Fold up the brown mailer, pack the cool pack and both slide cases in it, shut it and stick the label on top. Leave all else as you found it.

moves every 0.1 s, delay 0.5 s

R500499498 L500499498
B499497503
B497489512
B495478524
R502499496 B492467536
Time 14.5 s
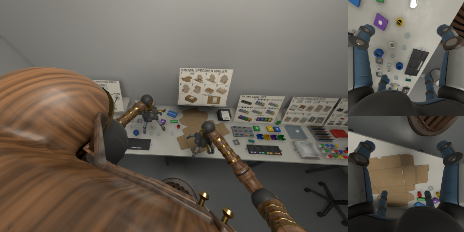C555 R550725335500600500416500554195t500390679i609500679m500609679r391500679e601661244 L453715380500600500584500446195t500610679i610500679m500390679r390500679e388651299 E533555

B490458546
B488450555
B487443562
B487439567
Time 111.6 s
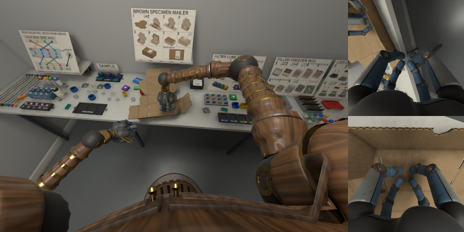C556 R484686397501600500420500560031t500475678i525500678m500525678r475499678e573575363 L428677345531573561539548422015t500517679i517500678m500483679r482500679e349631215 E492556

R499507500 L496494533501508500500
L493491532500512500500e485475538
Rt500498502i501500501m500501501r499500501 L494488530500516500500e483466540
Rt500496503i502500502m500502502r498500502 L499489529501518499500e484461544
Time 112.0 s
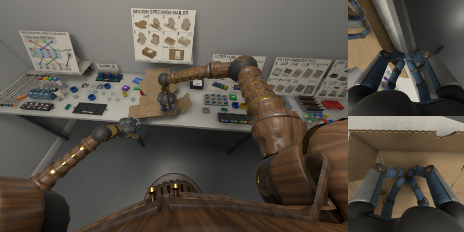C556 R484687396502600499420502560018t500479675i518500675m500517675r483500675e573576362 L434682354532574559537547420015t500517679i517500678m500483679r482500679e348631228 E492556

Rt500495503i504500502m500504502r496500502 L504491528501517499500m501498501e490463546
Rt500494504i505500503m500505503r495500503 L509493525501517500500
Ri506500503m500506503r494500503 L513493521501517500500
Rt500493505i507500504m500507504r493500504 L518493516500517499500
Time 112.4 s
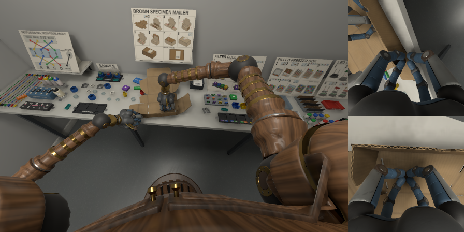C556 R484687396501600500420501560012t500484673i515500674m500515673r485500674e573576362 L432679368541574554525548416014t500517679i517500678m500484678r482500679e344625244 E492556

Ri507500504r493500504 L521494511500517499500i502498501
Ri507500504m500507504r493500504 L524496508501517500500i502498502
Rt500492504 L525498505501517500500i503498502e514501530
Rm500507503r493501503 L526499500500517500500m500501500e515501529
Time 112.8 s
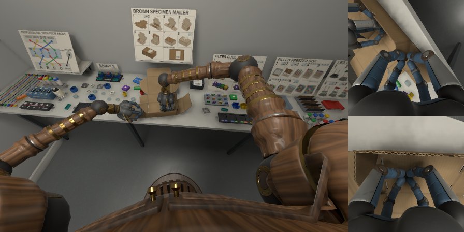C556 R484687396501600500420501560012t500484674i515500674m500515674r485500674e574576362 L435676379554573542502548412015t500517679i517501678m500483679r482500679e339609262 E492556

Ri507500503 L526500496500517500500i503499502e515504525
L524502493500516500500e515505522
L518503492500513500500
Rr493500503 L500500499500501500500
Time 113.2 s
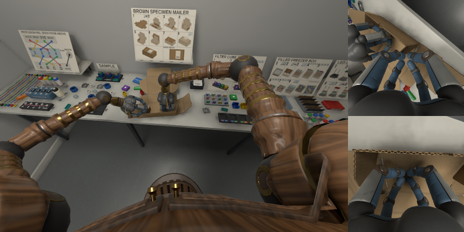C556 R484687396501600500420500560014t500483675i517500675m500517675r483499675e574576362 L444674383563573527480549415016t500517679i516500678m500482679r482500679e343607276 E492556

L480497509500491500500i502501500
Ri507501504 L463496516i500501499e494498491
L455498519500499499500e498500497
L452501520500503497500i499501499e502505499
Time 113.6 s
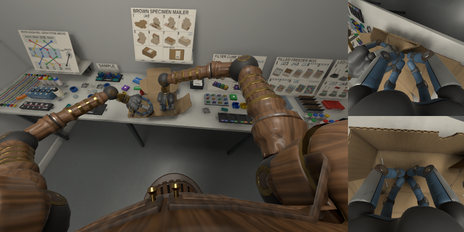C556 R484687396500600500420500560015t500483674i518499675m500518675r482500675e574576361 L454674381568572510460549423015t500517679i518499680m500483679r482500679e349607287 E492556

Ri505500503r495500503 L453504521501503496500e506509503
Rt500494504 L455504525501503495500e511508512
Rr496500503 L460505530501502495500e516506521
L468505534501502495500e521502529
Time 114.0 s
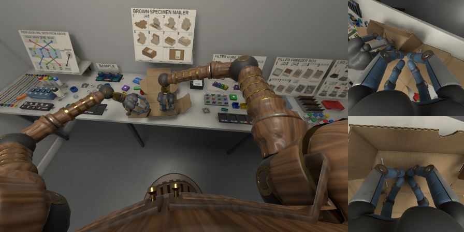C556 R484687396500600500420500560016t500482675i518500675m500518675r481500675e574576362 L444673386568572514464549420015t500517679i519499679m500483679r482500679e348607285 E492556

Rr495500503 L474504536501501496500
Rt500493504i506500503 L484502538500496500500
L494500540499490504500
L503498538499486506500e511488521
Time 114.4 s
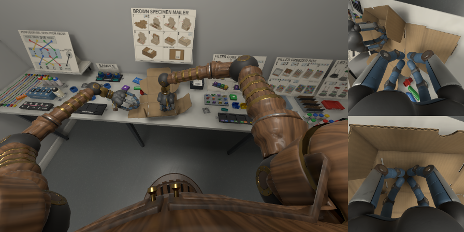C556 R484687396500600500420500560016t500482675i518500675m500519675r481500675e574575362 L423674396574567511464552423015t500517679i518500679m500483679r482500679e349610286 E492556

L508498535499485508500
Rm500505503r494500503 L517506526500489506500
L526514515
L524513501500496501500
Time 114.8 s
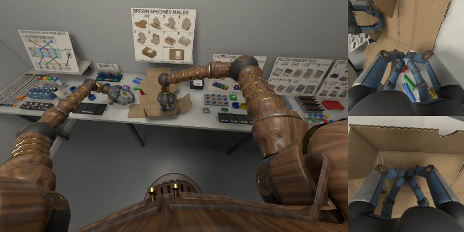C556 R484687396501600500420500560017t500482675i518499675m500519675r481500675e574575361 L413676412576563513469554422015t500517679i518500679m500483679r482500679e359610298 E492556

L516503489500495501500e491504488
L509491477501494500500e476499474
L510482469501493499500e470496467
L516480467500492500500i505505503e473492471
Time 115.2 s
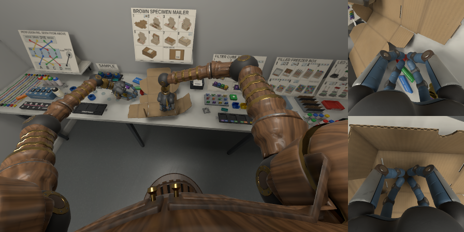C556 R484687396500600500420500560017t500482675i519499675m500519675r481500675e574575361 L417678425568569524478551417015t500517679i518500679m500483679r482500679e363606306 E492556

L524482471499492502500i506506504e479485480
L531487478498492503500i507505505e487480494
L534492485497493504500i508505505e495477507
L534496492497495504500i507504504e503479517
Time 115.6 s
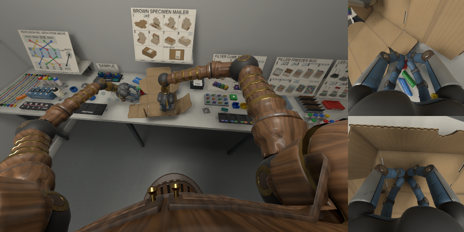C556 R484687396500600500420500560017t500482675i519499675m500519675r481500675e574575361 L422677420566569530484551416015t500517679i514495676m500483679r482500679e359608300 E492556

L531497498497497504500i505502502e508482521
L528501501497498504500e513486525
L526506504497498504500i503500501e515490524
L524510507498497504500i502499500e518494525
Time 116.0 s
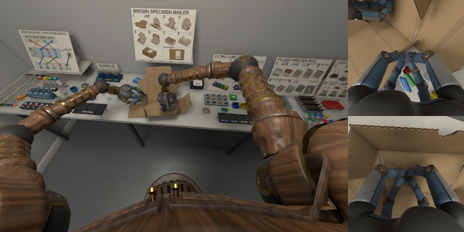C556 R484687396500600500420500560017t500482675i519499675m500519675r481500676e574575362 L432671410559572537494550413015t500517679i516500679m500483679r482500679e348601291 E492556

L521512509498497504500i501498500e519496524
L514509506498498503500i498498499m500499500
L506503502i497498499
Li497499498
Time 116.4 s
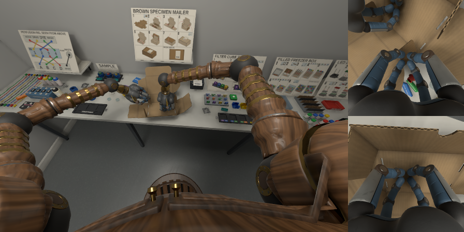C556 R484687396500600500420500560017t500482675i519499675m500519675r481500676e574575362 L444671409553577536495545411015t500517679i520503680m500483679r482500679e350592298 E492556

hold
hold
Lm500498500
L500499499t500502500i502500500m500497500r498500500
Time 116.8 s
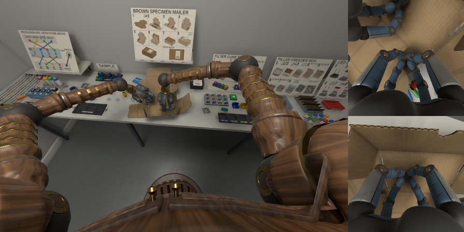C556 R484687396500600500420500560017t500482675i519499675m500519675r481500676e573575361 L451676413548580535497542409014t500517679i520501680m500483679r482500679e356590307 E492556

L491492491501499499500t500507500i507500500m500490500r493500500
L480483481502498498500t500502500i502500500m500494501r498500500
L475479470501495498500t500505500i506500500m500490501r494500500e472490468
L477481463500493499500t500502500i502500501m500497501r497500501e473484468
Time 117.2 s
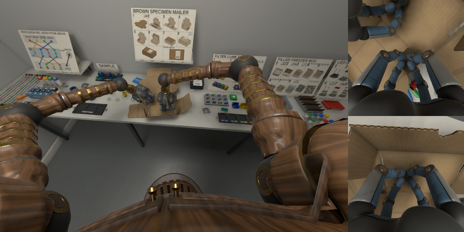C556 R484687396500600500420500560017t500482675i519499675m500519675r481500676e574575361 L451675412548580536497542409015t500517679i518500678m500483679r482500679e357590307 E492556

L485483470501498497500t500508500i508500500m500495500r492500500e479491471
L492484483503506494500t500502500i502500500m500501500r498500500
L495485492504512491500t500506500i507500500m500496500r494500500
L497486494505515490500t500502500i502500500m500499500r498500500
